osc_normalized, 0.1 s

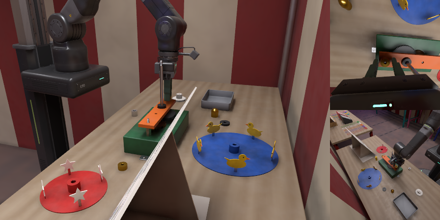R 577 -96 115, 1 -7 -100, 32 -95 7, 39. Base. Camera 959 -911 426, -40 83 -38, 90 43 -1

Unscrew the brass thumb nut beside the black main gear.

[0.000, 0.000, 0.000, 0.001, 0.001, -0.005, 1.00, 0.000, 0.000, 0.000]
